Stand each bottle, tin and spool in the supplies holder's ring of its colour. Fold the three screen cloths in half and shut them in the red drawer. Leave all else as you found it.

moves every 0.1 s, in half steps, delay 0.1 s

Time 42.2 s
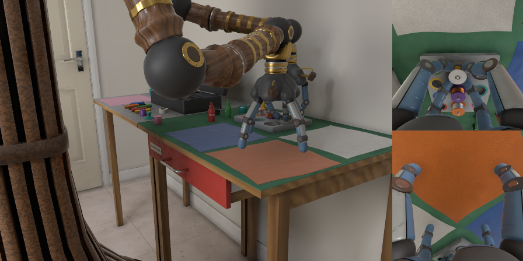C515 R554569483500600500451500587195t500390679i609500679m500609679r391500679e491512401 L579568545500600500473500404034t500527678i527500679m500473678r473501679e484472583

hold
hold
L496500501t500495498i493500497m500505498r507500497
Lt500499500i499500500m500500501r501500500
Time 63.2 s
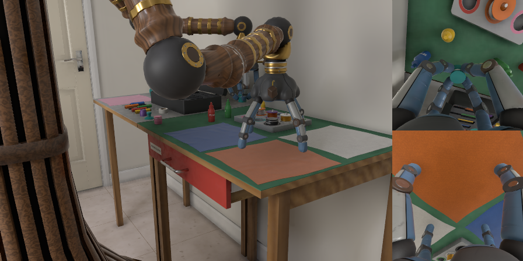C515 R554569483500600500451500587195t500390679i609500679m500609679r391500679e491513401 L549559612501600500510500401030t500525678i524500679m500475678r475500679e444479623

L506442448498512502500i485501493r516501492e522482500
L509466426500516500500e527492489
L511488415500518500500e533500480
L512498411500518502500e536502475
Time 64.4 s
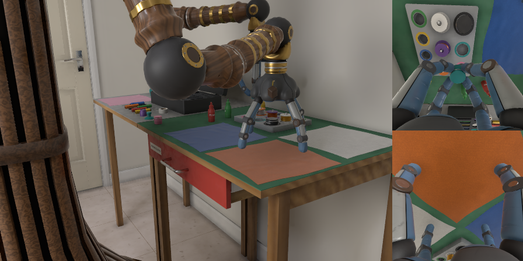C515 R554569483500600500451500587195t500390679i609500679m500609679r391500679e491513401 L555549562499600500476500403030t500525678i524500679m500475678r475500679e462476611

L500558467e510520469
L498562489
L498552500
L496536501
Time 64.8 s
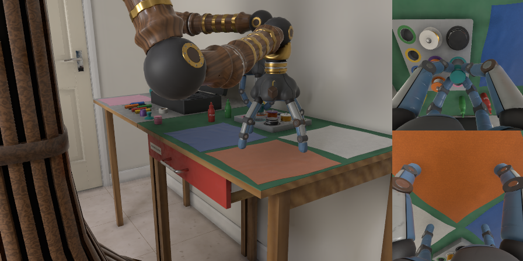C515 R554569483500600500451500587195t500390679i609500679m500609679r391500679e491513401 L556561554499600500473499404030t500525678i524500679m500475678r475500679e465479604

L496522501
hold
L498500500i485500492m500512494
L498498500
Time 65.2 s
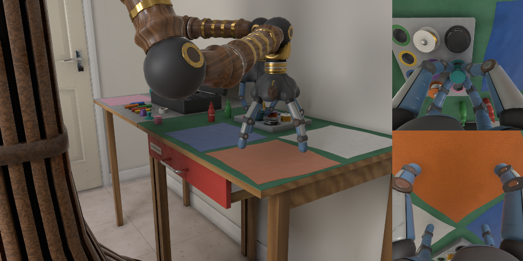C515 R554569483500600500451500587195t500390679i609500679m500609679r391500679e491513401 L556566554499600499473499404030t500525678i524500679m500475678r475500679e464482603

hold
hold
hold
L496498501
hold
hold
L498498502
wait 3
L496500501r516502491
L496502501
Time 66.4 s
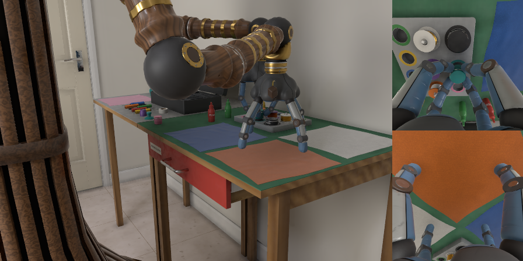C515 R554569483500600500451500587195t500390679i609500679m500609679r391500679e491513401 L556566554500600499473499404030t500525678i524500679m500475678r475500679e464482603

L498504502
L498506502502502498500
L496506499
L496506499
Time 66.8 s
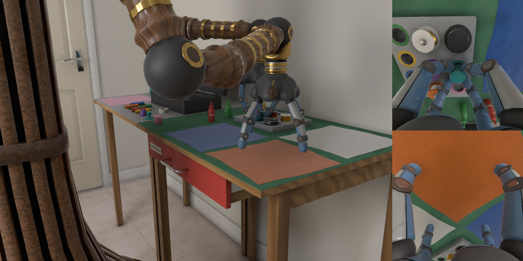C515 R554569483500600500451500587195t500390679i609500679m500609679r391500679e491513401 L556567554500600500472500404030t500525678i524500679m500475678r475501679e464482603

L498506502
L498504502
L498506502m499511495
L498504502
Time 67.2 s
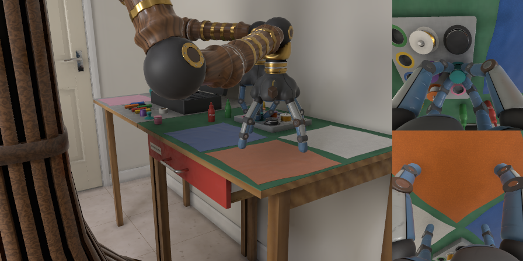C515 R554569483500600500451500587195t500390679i609500679m500609679r391500679e491513401 L556569554500600500472500404030t500525678i524500679m500475678r475501678e464483602

L498502502
hold
L496500501
hold
hold
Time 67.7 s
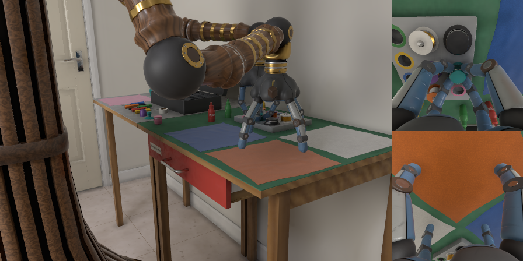C515 R554569483500600500451500587195t500390679i609500679m500609679r391500679e491513401 L556569554500600500472500404030t500525678i524500679m500475678r475501678e464483602

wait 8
Lt500494497i490501496m500507497r511501495
Lt500499499i498500499m500502499r503500499
Lt500501500i501500500m500499500r499500500
Lt500501500i501500500m500499500r499500500
L498502500t500502500i502500500m500498500r498500500
Lt500502500i503500500m500498500r497500500
Lt500507500i509500500m500493500r493500500
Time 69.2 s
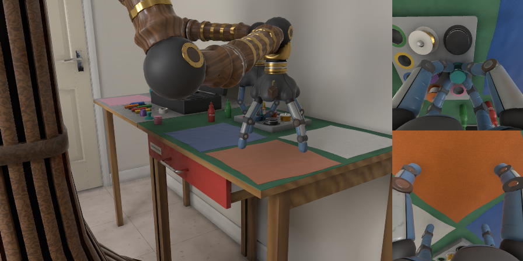C515 R554569483500600500451500587195t500390679i609500679m500609679r391500679e491513401 L556569554500600500472500404034t500526679i526500679m500473678r473501679e464483602

Lt500510500i511500500m500493500r491500500
Lt500510500i511500500r491499500
Lt500507501i508500501r492499501
Lt500506501i506500501m500498501
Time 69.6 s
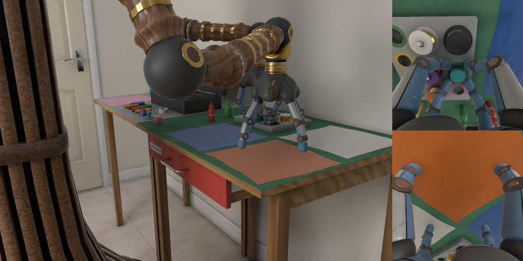C515 R554569483500600500451500587195t500390679i609500679m500609679r391500679e491513401 L556569554500600500472500404049t500535678i535500678m500467678r466500678e464483602

Lt500498500i496500499m500504499r504500499
Lt500492497i489500496m500510496r512500496
Lt500488496i484500494m500514494r516500494
Lt500492497
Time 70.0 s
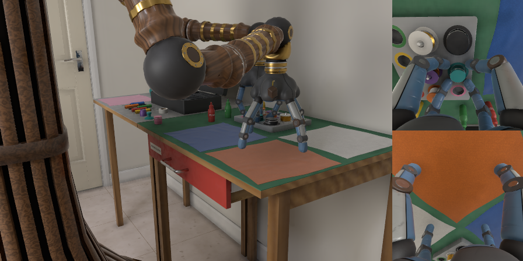C515 R554569483500600500451500587195t500390679i609500679m500609679r391500679e491513401 L556570554500600500472500404046t500535677i534500677m500470677r467500677e464483602

Li494500498m500505498r506500498
Lt500501501i501500501m500498501r499500501
Lt500504502i504500503m500495503r496500503
Li505500503m500494503r495500503
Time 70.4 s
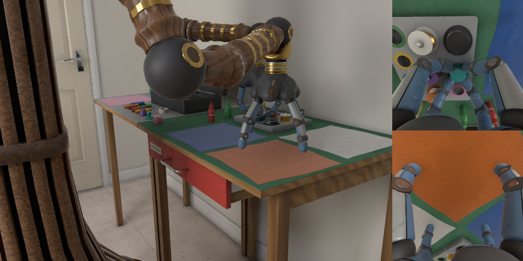C515 R554569483500600500451500587195t500390679i609500679m500609679r391500679e491513401 L556570554500600500472500404033t500529675i527500675m500476674r474500675e464483602

L498496502t500505502i507500503m500490503r492500503
L498492502t500503502e505490503
L498486502m500495502
hold
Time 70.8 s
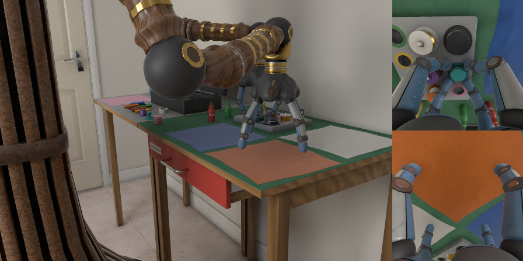C515 R554569483500600500451500587195t500390679i609500679m500609679r391500679e491513401 L556569554500600500472500404048t500534678i533500678m500467678r467500678e464483602

hold
hold
Lt500495500i496500500m500506499r504500500
Lt500490500i491500500m500511499r510500500
Lt500488500i489500500m500512500r511500500
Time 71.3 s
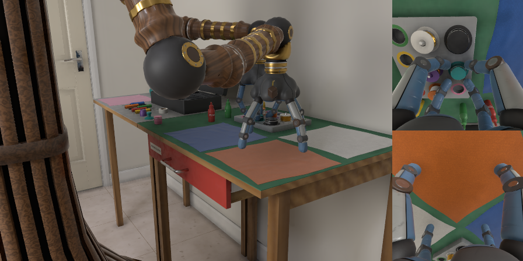C515 R554569483500600500451500587195t500390679i609500679m500609679r391500679e491513401 L556568554500600500472500404048t500533679i534500678m500466679r466500679e464482603

Lt500488500i489500500m500512500r512500500
Lt500502500i488500500m500506500r509500500
L498498502t500496497i496500497m500506496r505500497
Lt500491495i491500494m500511493r510500493
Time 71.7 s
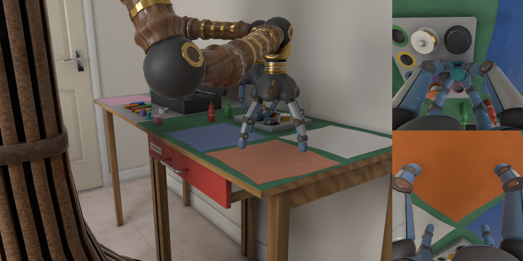C515 R554569483500600500451500587195t500390679i609500679m500609679r391500679e491513401 L556568554500600500472500404032t500526681i525500681m500474681r475500681e464482603

Lt500487494i486499490m500516491r515500490
Lm500515492
hold
hold
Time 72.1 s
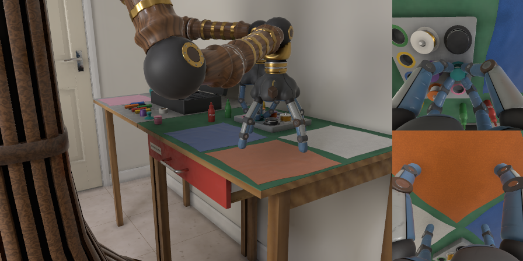C515 R554569483500600500451500587195t500390679i609500679m500609679r391500679e491513401 L556568554500600500472500404030t500525679i525500679m500475679r475500679e464482603

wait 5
Lt500494497i492500496m500509496r508500496
Lt500499500i499500500m500501500r501500500
Lt500501500i501500500m500499500r499500500
Lt500501500i501500500m500499500r499500500
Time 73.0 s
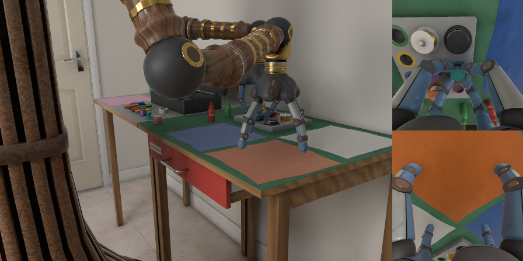C515 R554569483500600500451500587195t500390679i609500679m500609679r391500679e491513401 L556568554500600500472500404031t500525679i525500679m499475679r474500679e464482603

Lt500502499i502500499m500498499r498500499
Lt500502499i503500499m500498499r498500499
Lt500508500i508500500m500492500r492500500
Lt500513500i513500500m500488500r488500500
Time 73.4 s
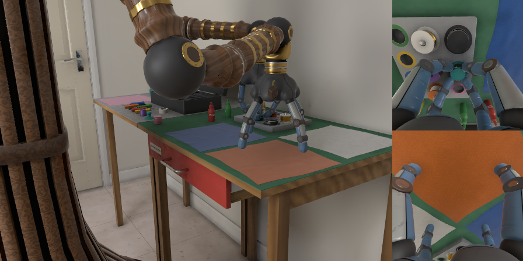C515 R554569483500600500451500587195t500390679i609500679m500609679r391500679e491513401 L556568554500600500472500404036t500528679i528500678m499473679r472500679e464482603

Lt500510500i510500500
Li506500500
Li502500501
hold
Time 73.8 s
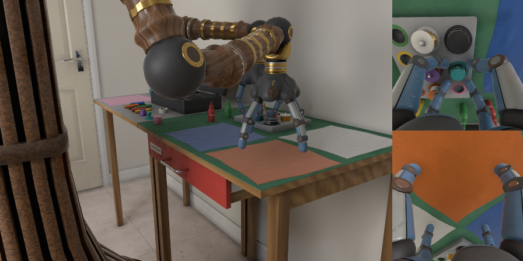C515 R554569483500600500451500587195t500390679i609500679m500609679r391500679e491513401 L556568554500600500472500404058t500539679i539500678m499462679r462500679e464482603

Lm501499500
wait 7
L498492502
L498484502
L498472500
L496460499
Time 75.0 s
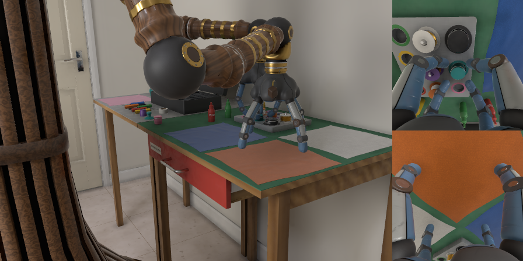C515 R554569483500600500451500587195t500390679i609500679m500609679r391500679e491513401 L556567554500600500472500404060t500540679i540500679m500460679r460500679e464482603

L489448502
L481442504e495482524
L458452508e479490533
L434468511
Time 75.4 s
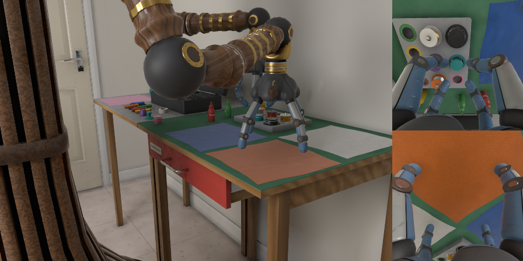C515 R554569483500600500451500587195t500390679i609500679m500609679r391500679e491513401 L554556554501600500472501404060t500540679i540500679m500460679r460500679e463479607

L418486514
L411496515
L407500514e431520531
L407500514e431516531
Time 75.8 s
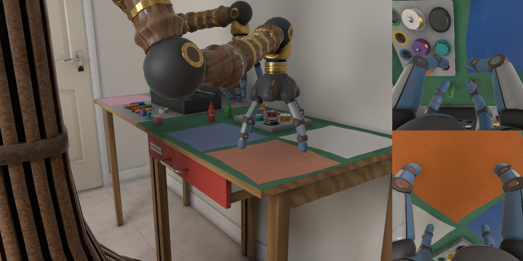C515 R554569483500600500451500587195t500390679i609500679m500609679r391500679e491513401 L540552557501600500472501404060t500540679i540500679m500460679r460500679e450483615

L409500516e429516529
L409502514e426516524
L407502514e424512523
L407500514e424508523
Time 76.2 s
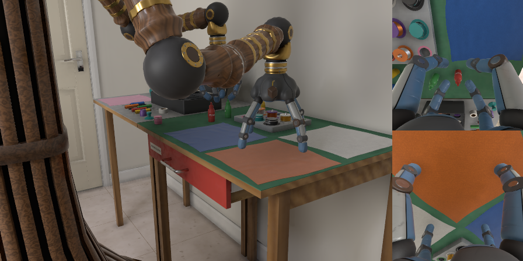C515 R554569483500600500451500587195t500390679i609500679m500609679r391500679e491513401 L518552561501600500472501404060t500540679i540500679m500460679r460500679e433487622

L409500516e424504522
L409500516e422500521
L407500514e420496521
L409500514e420492521
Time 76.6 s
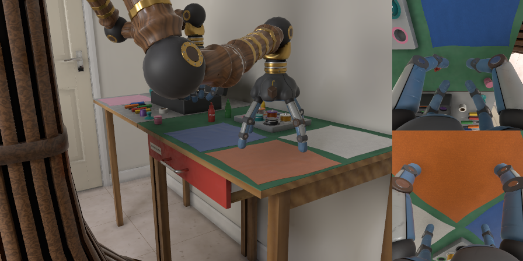C515 R554569483500600500451500587195t500390679i609500679m500609679r391500679e491513401 L498552565501600500472501404060t500540679i540500679m500460679r460500679e415488628

L409500514e421486519
L409502514e419482518
L409502514e417478518
L412506513e420476514
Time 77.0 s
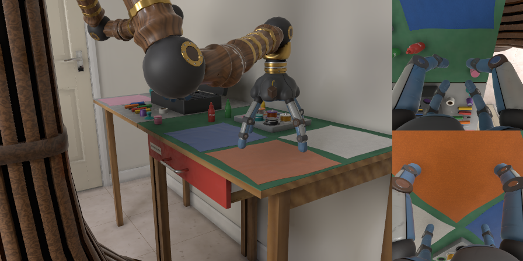C515 R554569483500600500451500587195t500390679i609500679m500609679r391500679e491512401 L479552569501600500472501404060t500540679i540500679m500460679r460500679e396485632

L426526512e431480509
L443548509e445488501
L469558504e469502494
L488560500e489510492
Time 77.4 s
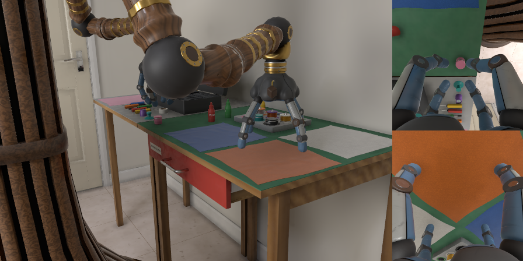C515 R554569483500600500451500587195t500390679i609500679m500609679r391500679e491513401 L463557572501600500472501404060t500540679i540500679m500460679r460500679e380481634

L498554498e500512492
L500544498e500512492
L498528500e499506496
L496516499e498504498
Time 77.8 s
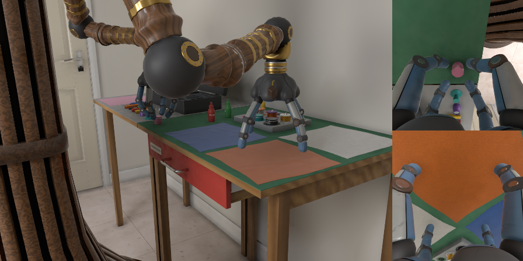C515 R554569483500600500451500587195t500390679i609500679m500609679r391500679e491513402 L462568572500600500472500404060t500540679i540500679m500460679r460500679e379483632

L498508500
hold
hold
hold
